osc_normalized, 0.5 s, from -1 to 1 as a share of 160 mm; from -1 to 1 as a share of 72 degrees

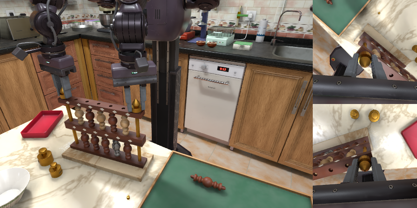R 526 -132 242, 0 0 -100, -20 -98 0, 26. L 522 122 241, 0 0 -100, 57 -82 0, 26. Base. Camera 948 348 512, -82 -32 -48, -36 93 -1

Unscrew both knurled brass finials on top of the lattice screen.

[0.000, 0.000, 0.000, -0.001, 0.000, 0.527, 1.00, -0.004, -0.002, 0.000, -0.005, 0.001, 0.526, 1.00, 0.000, 0.000, 0.000]
